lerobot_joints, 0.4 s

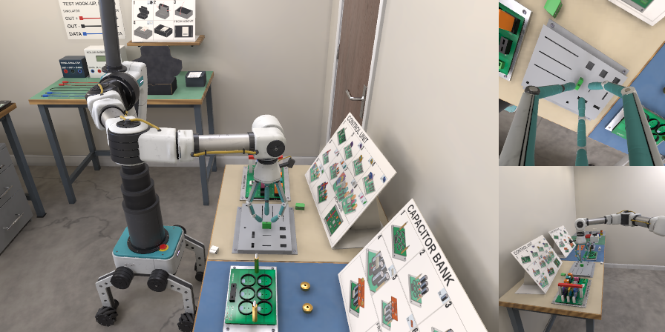R joints 104 61 -103 77 -85 86 -78, 595 -401 68, 0 0 -100, 7 -100 0, 30, tips 0 -22 200, 18 11 199, -19 10 199. Torso joints 289. Base. Camera 651 -1330 799, -10 86 -51, 99 10 -2
{"j1.pos": 104.4, "j2.pos": 60.8, "j3.pos": -103.1, "j4.pos": 77.0, "j5.pos": -84.8, "j6.pos": 86.4, "j7.pos": -78.2, "grip.pos": 17, "thumb_x.pos": 0.0, "thumb_y.pos": -21.6, "thumb_z.pos": 199.6, "index_x.pos": 18.4, "index_y.pos": 10.8, "index_z.pos": 199.2, "middle_x.pos": -18.9, "middle_y.pos": 10.5, "middle_z.pos": 199.5, "t1.pos": 289.0, "forward.pos": 0.0, "left.pos": 0.0, "turn_left.pos": 0.0}

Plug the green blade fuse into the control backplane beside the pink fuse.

{"j1.pos": 102.7, "j2.pos": 61.2, "j3.pos": -103.2, "j4.pos": 77.7, "j5.pos": -85.3, "j6.pos": 83.9, "j7.pos": -78.3, "grip.pos": 17, "thumb_x.pos": 0.0, "thumb_y.pos": -21.3, "thumb_z.pos": 199.9, "index_x.pos": 18.6, "index_y.pos": 11.1, "index_z.pos": 199.3, "middle_x.pos": -18.9, "middle_y.pos": 10.4, "middle_z.pos": 199.6, "t1.pos": 289.0, "forward.pos": 0.1, "left.pos": 0.0, "turn_left.pos": 0.0}
